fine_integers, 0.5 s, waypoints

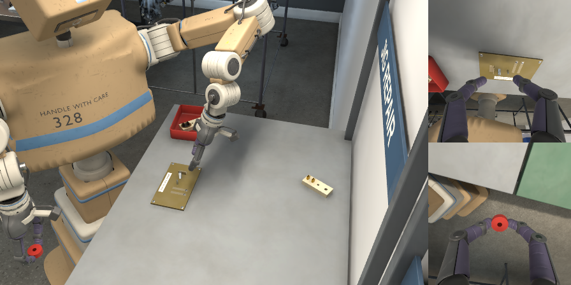R 357 -271 932, 0 0 -100, 76 -65 0, 23, tips 0 -20 145, 0 20 146. L 300 194 908, -23 -25 -94, 74 -68 0, 48, tips 0 33 146, 0 -32 146. Base. Camera 1036 -297 1699, -61 47 -64, 61 79 0
35693,-27081,93192,28555,13044,-86,2277,0,-1982,14546,0,1955,14570,30028,19432,90840,27166,11951,-4806,4764,0,3261,14599,0,-3164,14642,0,0,0

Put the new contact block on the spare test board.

35706,-26996,93217,28528,13033,-115,782,0,-165,13835,0,-832,13275,42320,33176,90836,30434,7028,-858,4776,0,3285,14562,0,-3207,14638,-9,-1,9
